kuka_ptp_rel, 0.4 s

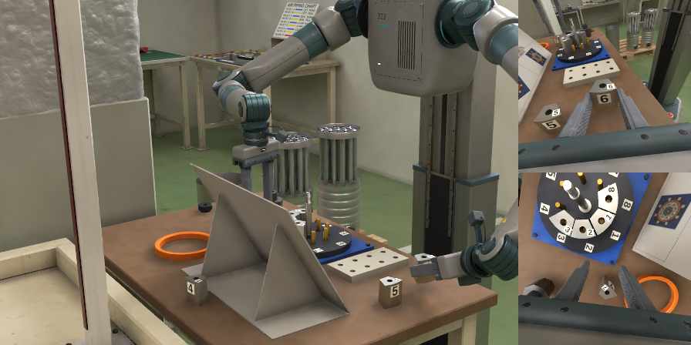R joints 59 23 -77 100 -118 94 -29, 551 -59 106, -1 0 -100, 98 20 -1, 60. L joints 43 66 -87 66 -26 78 -134, 420 421 56, -14 -89 -44, -99 15 0, 49. Torso joints 884. Base. Camera 1532 1496 725, -51 -81 -28, -84 54 -3

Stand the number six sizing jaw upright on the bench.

R: PTP_REL {A1 -2.50, A2 0.49, A3 3.70, A4 -0.63, A5 -1.63, A6 1.68, A7 13.62}
L: PTP_REL {A1 -0.09, A2 -0.15, A3 0.05, A4 -0.25, A5 -0.01, A6 0.08, A7 -0.08}
L: GRIP(39.4)
SET_torso({t1 0.9})
